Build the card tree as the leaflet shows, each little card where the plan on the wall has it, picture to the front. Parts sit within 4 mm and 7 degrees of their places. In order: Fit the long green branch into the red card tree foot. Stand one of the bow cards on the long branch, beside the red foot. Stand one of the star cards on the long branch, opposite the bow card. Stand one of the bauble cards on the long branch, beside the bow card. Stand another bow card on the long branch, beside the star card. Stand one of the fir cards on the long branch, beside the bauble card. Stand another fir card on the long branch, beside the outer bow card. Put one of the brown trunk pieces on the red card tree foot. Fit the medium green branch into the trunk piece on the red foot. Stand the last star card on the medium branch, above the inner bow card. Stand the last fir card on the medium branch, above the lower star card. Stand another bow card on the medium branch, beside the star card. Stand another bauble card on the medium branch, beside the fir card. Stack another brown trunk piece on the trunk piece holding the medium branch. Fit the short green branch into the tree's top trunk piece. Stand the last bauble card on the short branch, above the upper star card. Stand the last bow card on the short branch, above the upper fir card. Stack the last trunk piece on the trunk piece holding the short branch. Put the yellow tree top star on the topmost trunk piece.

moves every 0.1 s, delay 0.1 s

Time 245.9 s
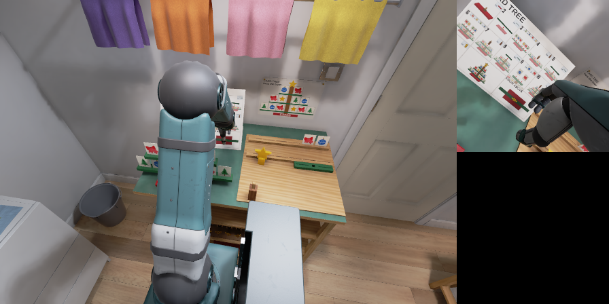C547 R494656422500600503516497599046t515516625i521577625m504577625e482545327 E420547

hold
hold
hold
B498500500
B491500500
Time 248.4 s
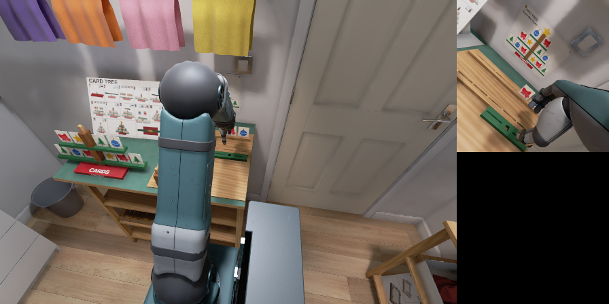C547 R494656422500600503516497599046t515516625i521577625m504577625e482545327 E420547

hold
hold
hold
hold
hold
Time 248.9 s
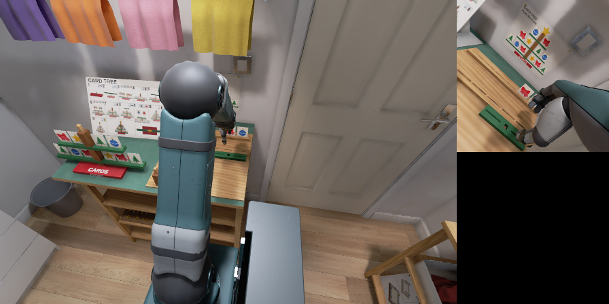C547 R494656422500600503516497599046t515516625i521577625m504577625e482545327 E420547

hold
hold
hold
R502512505504500499500t500503499i500499500
R503525511508500499500t500509499i500495500m500497500
R505538517512500498500t500504500i500498500m500499500
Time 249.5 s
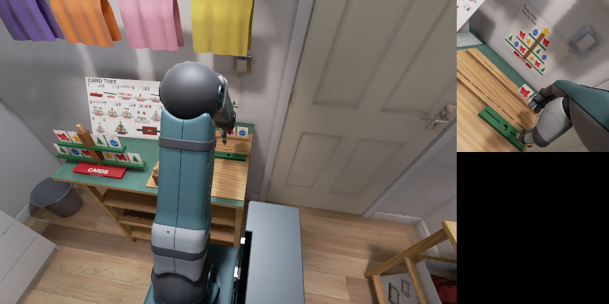C547 R495658423501600505516494598045t515517624i521577625m504577625e483546328 E420547

R506545520514501498500t500498500
R506546520515501498500i500502500
R506542518514500497500
R504533513511500498500
R502524507507500499500
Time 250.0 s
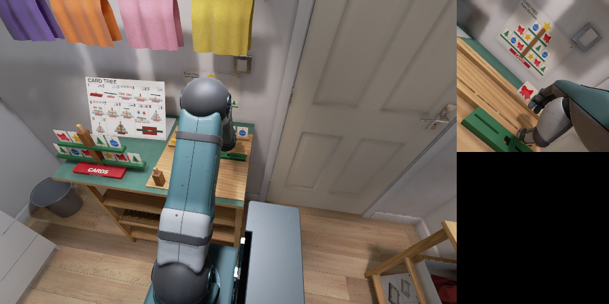C547 R498679433505596528516472595043t515518624i521576625m504576625e486562345 E420547

R501512503
hold
hold
hold
R500505500501500500500
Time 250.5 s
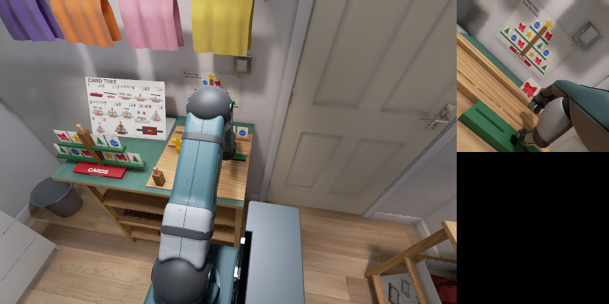C547 R498685435506594533516466593044t515518624i521576625m504576625e487568349 E420547

R499509500
R499510500
R499507500
R499504496
R499501493
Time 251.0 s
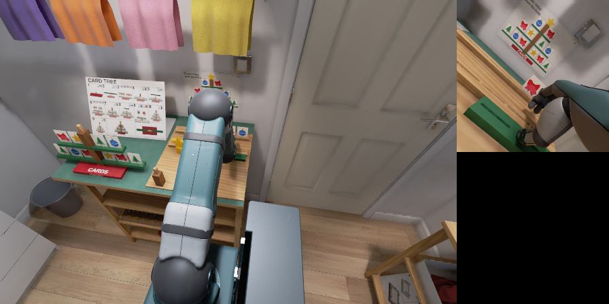C547 R498689435506594534516465592043t515518624i521576625m504576625e487570351 E420547

R499500491
R499500491t500500501
R498500491
R498501491
R498501491t499499500
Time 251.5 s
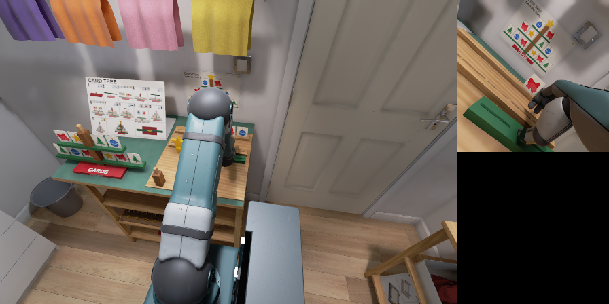C547 R497689431506594534516465592042t515519625i521576625m504576625e487569350 E420547

R498500492t499497500
R499500494
hold
R500499501t500497500
R500496503
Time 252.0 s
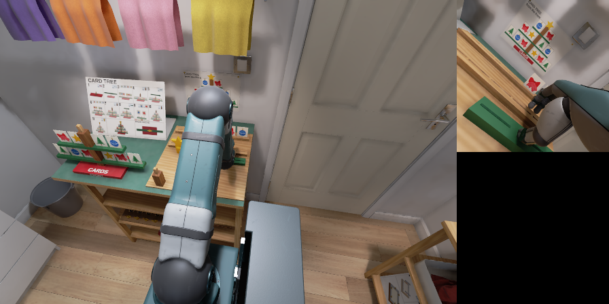C547 R497689428506594534516465592043t515518624i521576625m504576625e487568349 E420547

R500489502t500498500
R500484501t500501500
R500488500
hold
hold
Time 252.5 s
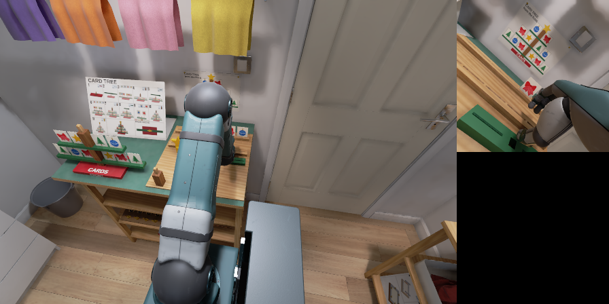C547 R497684429506594534516465592044t515517624i521576625m504576625e486565347 E420547

R500500498496499500500t500496500i500504500m500504500
R499500495491499500500
R499500493487499501500
R498501492484499501500
R498500492484499501500
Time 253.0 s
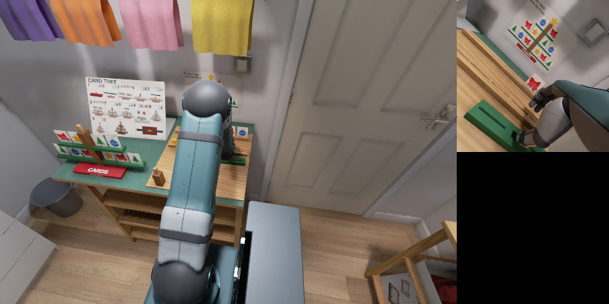C547 R496685426505598521515479597051t515514624i521580625m504580625e486562345 E420547

R498500492485499501500
R499500493489499501500
R500500496492499501500
R500500498
hold
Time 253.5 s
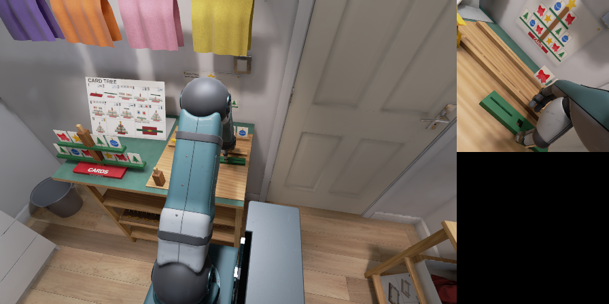C547 R496685422503600501514499599052t515513624i521580625m504580625e486560343 E420547

hold
R500499500500500500500
R500501500
R500511500
R500520500499500500500
R500522500
R500518500
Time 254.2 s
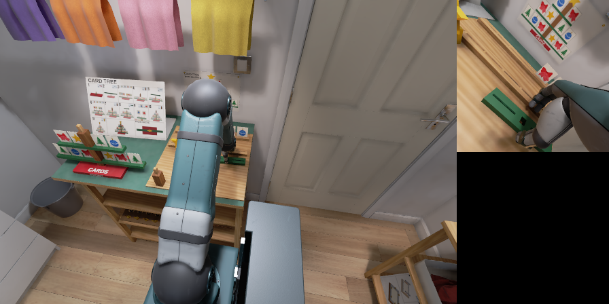C547 R496689422503600499513500599052t515513624i521580625m504580625e486562346 E420547

R500510500
hold
Rm500502501
Rm500503501
Rt500506500i500495500m500497501
Rm500496500
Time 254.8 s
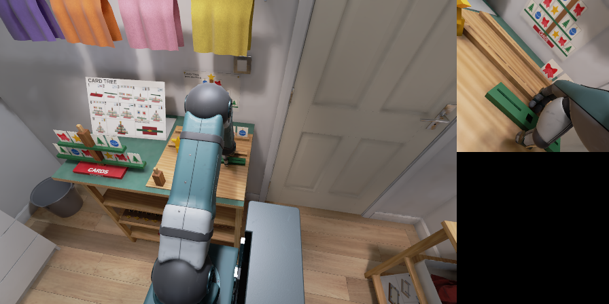C547 R496693422503600500513500599051t515513624i521580625m504578625e486565348 E420547

Ri500495500m500495500
Rt500505500i500495500m500495500
Rt500504500i500495500
Rt500504500i500495500m500495500
Rt500504500i500495500m500495500
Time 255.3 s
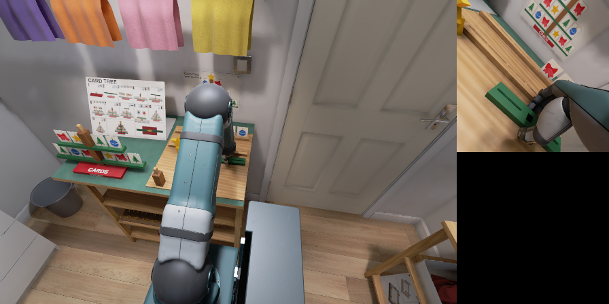C547 R496694422503600500513500599036t515521625i521572625m504573625e486566348 E420547

Rt500505500i500496500m500495500
Rt501500500i500501500m500495500
Rt501507498i500496499m500499499
Rt501515496i499491497m500497498
Rt501522494i499487497m500495498
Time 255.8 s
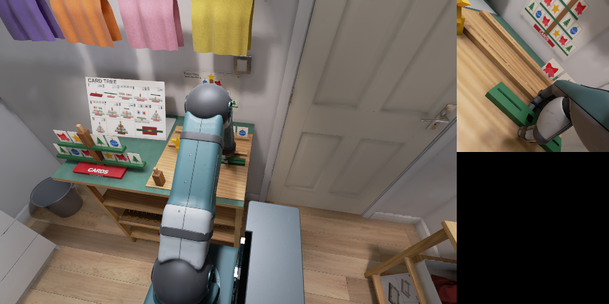C547 R496694422503600499513501599032t515522625i521569625m504568626e486566348 E420547

R500497499t501519495m500494498
R500486496m500493498
R499472491
R498459484t502519495
R497452477
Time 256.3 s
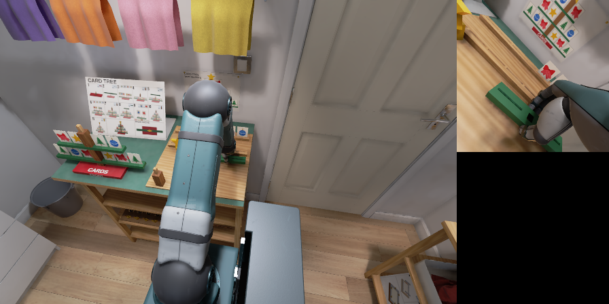C547 R496688420503600499513501599029t515525624i521568625m504569625e486561344 E420547

R498449474
R498448474
R497448474
R497449474499501500500
R497449474
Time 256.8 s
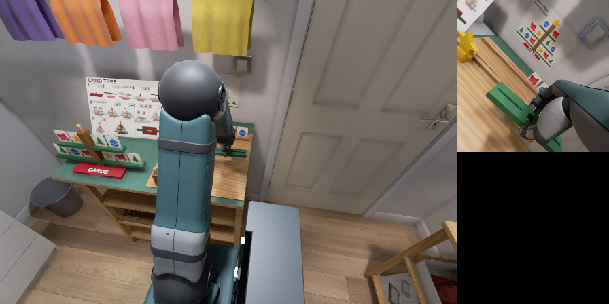C547 R494662407503600500514500599029t515525624i521568625m504569625e482542322 E420547

R498449475
R498449474
R497451475
R498458479
R499469485
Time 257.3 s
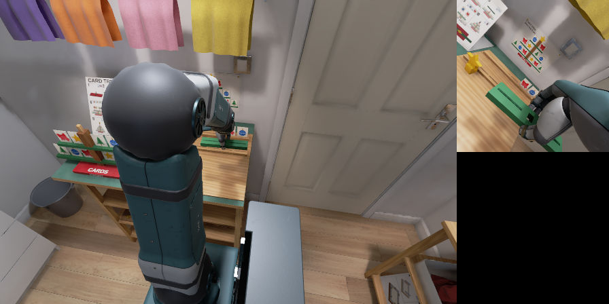C547 R493636394503600500515500599029t515525624i521568625m504569625e478532295 E420547

R499483493
R500494498
hold
hold
hold
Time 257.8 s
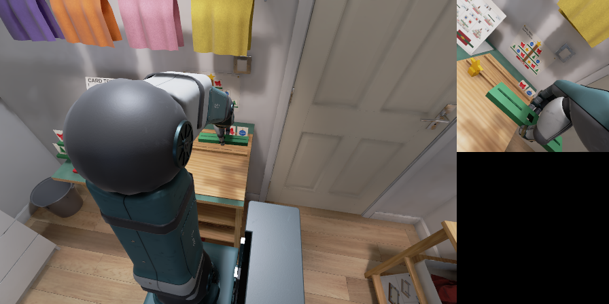C547 R493628390503600499515501599029t515525624i521568625m504569625e476531286 E420547

B504500500
B511500500
B519500500
B526500500
B534500499
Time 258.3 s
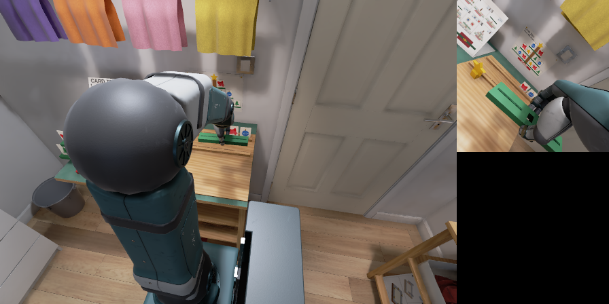C547 R492628390503600499515501599029t515525624i521568625m504569625e477531286 E420547

B541500499
B548500499
B554500500
B559500499
B564500499
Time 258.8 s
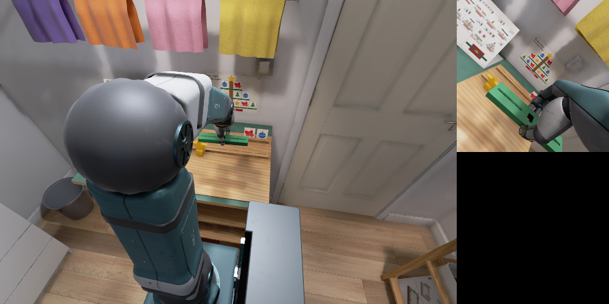C547 R492628390503600499515501599029t515525624i521568625m504569625e479531286 E420547

Rt501519495 B567500499
B571500499
B573500499
B575500499
B574500499
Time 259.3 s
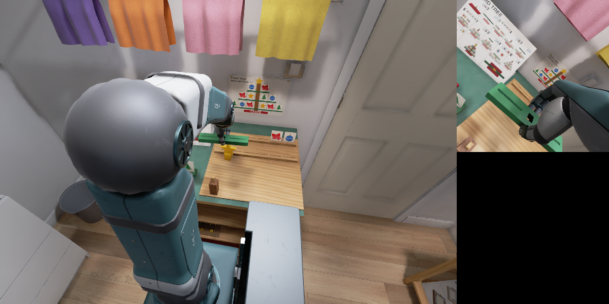C547 R492628390503600499515501599029t514525624i521568625m504569625e480531286 E420547

B574500499
B572500499
B570500499
B567500499
B564500500
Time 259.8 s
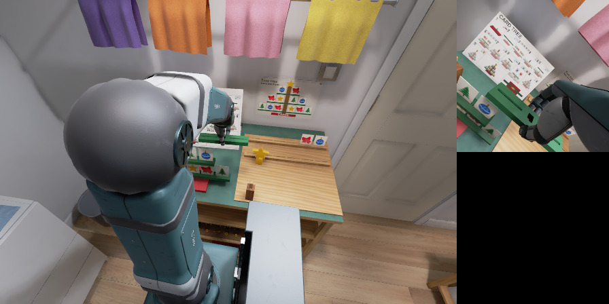C547 R493628390503600499515501599029t514525624i521568625m504569625e476531286 E420547

B559500500
B554500499
B548500499
B541500500
B534500500
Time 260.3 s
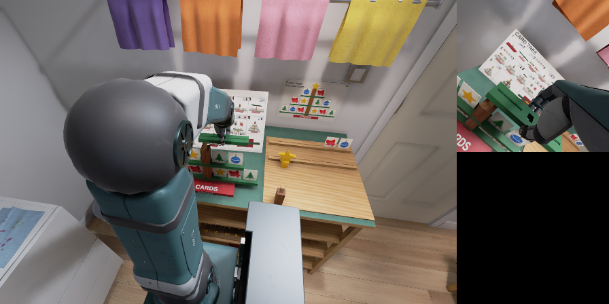C547 R493628390503600499515501599029t514525624i521568625m504569625e479531286 E420547

B527500500
B519500500
B511500500
hold
hold
